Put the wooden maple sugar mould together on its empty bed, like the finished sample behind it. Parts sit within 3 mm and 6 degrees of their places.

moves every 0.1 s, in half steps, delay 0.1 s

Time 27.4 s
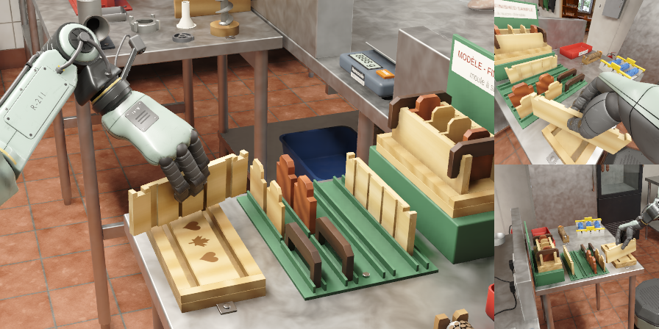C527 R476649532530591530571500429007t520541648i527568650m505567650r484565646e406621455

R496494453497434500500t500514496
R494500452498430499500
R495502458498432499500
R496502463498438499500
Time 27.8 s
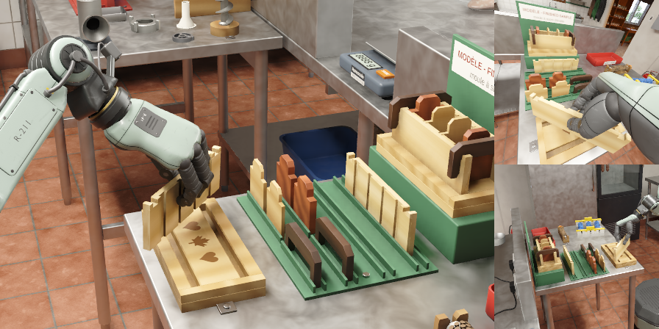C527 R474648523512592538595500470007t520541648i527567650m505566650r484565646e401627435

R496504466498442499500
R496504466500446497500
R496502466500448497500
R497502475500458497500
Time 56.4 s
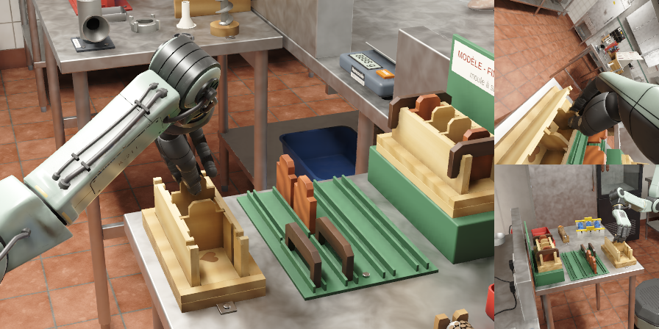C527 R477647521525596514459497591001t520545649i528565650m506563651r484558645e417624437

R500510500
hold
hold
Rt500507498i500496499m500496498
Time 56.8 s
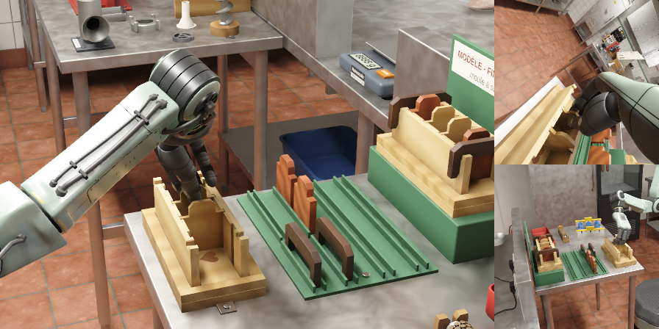C527 R477650521525596514459497591001t520545649i528565650m506563650r484558645e416625437

Rt500499500i500499500m500499500
Ri500501500m500501500r500501500
hold
Rt500500499i500501500m500501500r500502500
Rt500499500i500501500m500501500r500502500
Rt500495500i500505500m500506500r500506500
Rt500491500i500509499m500512499r500508500
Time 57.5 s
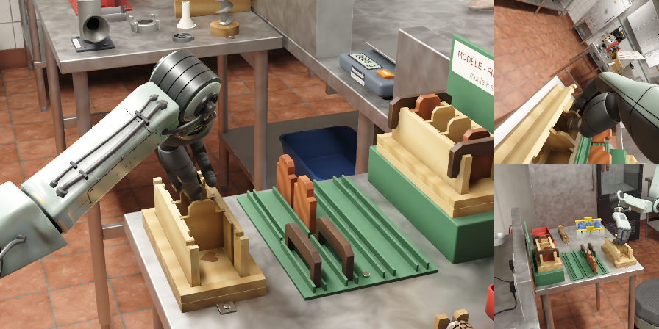C527 R477650521525596514459498591005t520542648i528567650m506565651r484560645e416625437

Rt500490500i500511500m500513499r500513500
Rt500492500i500509500m500510499r500517500
Rt500496500
Rt500499500
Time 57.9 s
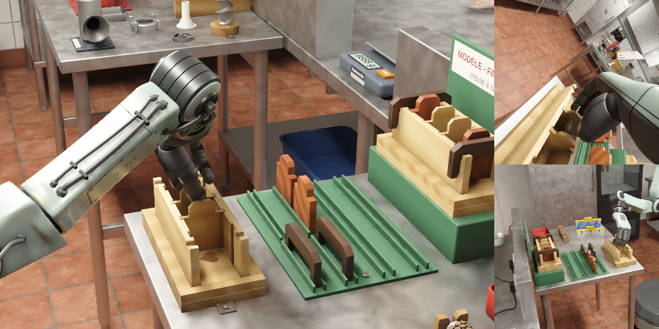C527 R477650521525596514459497591027t520532649i528578650m505579650r484574645e416625437

hold
hold
R500492500
R500478500
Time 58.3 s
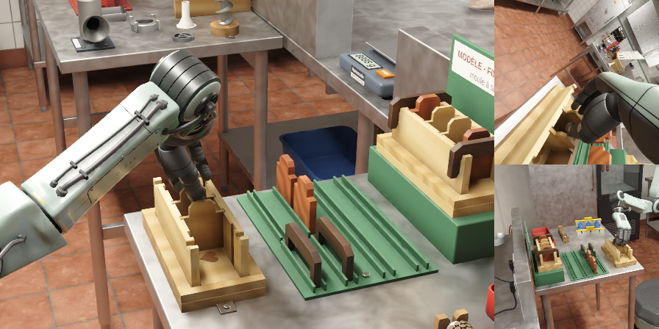C527 R477650521525596514459497591030t520531649i528580650m505581649r484581645e416625437

R503460500500502500500
R507442498500508500500
R521454493500524497500
R539488490501546496500
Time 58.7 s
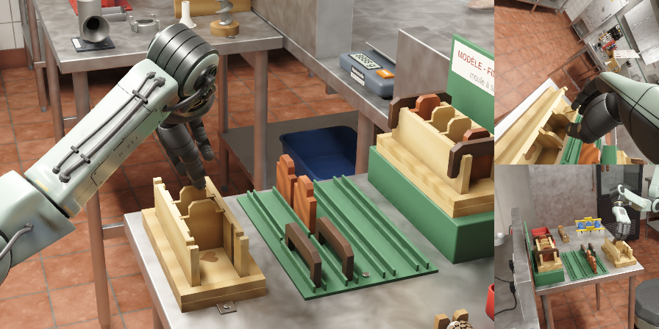C527 R478640520527596513464497593030t520531649i528580650m505581649r484581645e418624438

R551516487499562494500
R558526482498570493500
R562526483499574492500
R562528483498574493500
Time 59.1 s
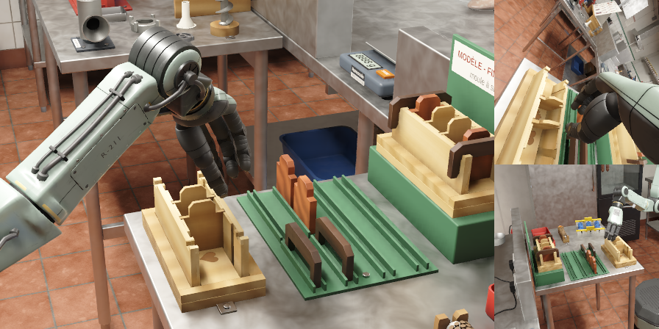C527 R490643516532595497511499599030t520531649i528580650m505581649r484581645e415625437

R564528484496574492500
R565528485496574492500
R564528484495574493500
R565526482492572494500
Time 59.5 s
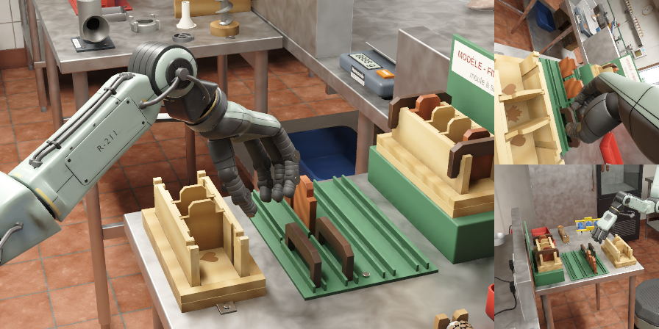C527 R504649512528593477563500577030t520531649i528580650m505581649r484581645e415624440

R558524485494564495500
R550520488494554495500
R537516491495540496500
R523510493497526498500
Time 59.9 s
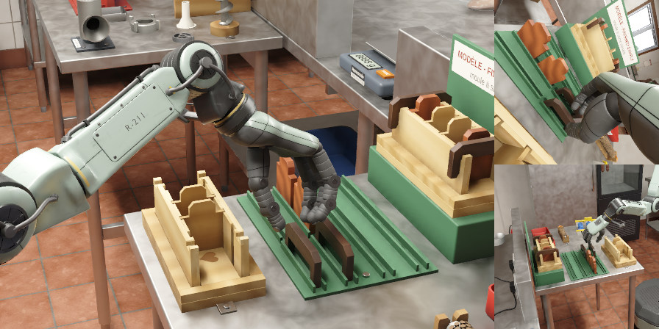C527 R516654508516591462591501541030t520531649i528580650m505581649r484581645e423619451

R512504494498514499500
hold
hold
hold
hold
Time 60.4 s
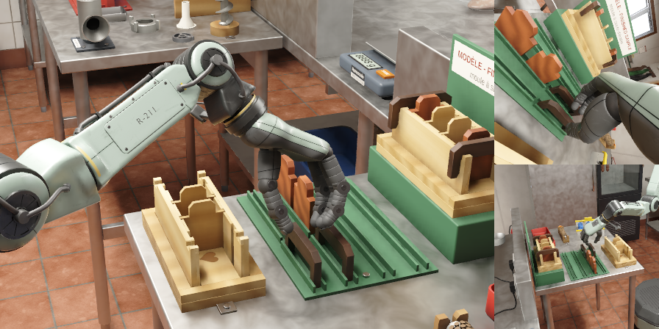C527 R518655507513591460595500532030t520531649i528580650m505581649r484581645e426617454

R499520502t500502500i499499500m500499500r500498500
R499536502t500506500i499495500m500496500r500495500
R500536500
R502528501t500505500i500495500m500496500r500495500
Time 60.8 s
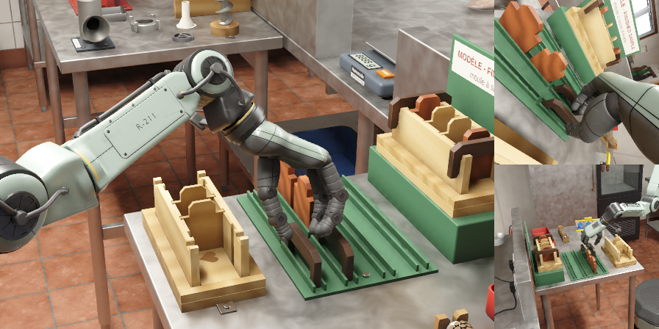C527 R518659507513591460595501532027t520533649i527579650m506579650r484579645e426617454

R502516501t500504500i500495500m500496500r500495500
Rt499504500i500495500m500496500r500495500
Rt499504500i500495500m500496500r500495500
Rt500504500i500495500m500496500r500495500
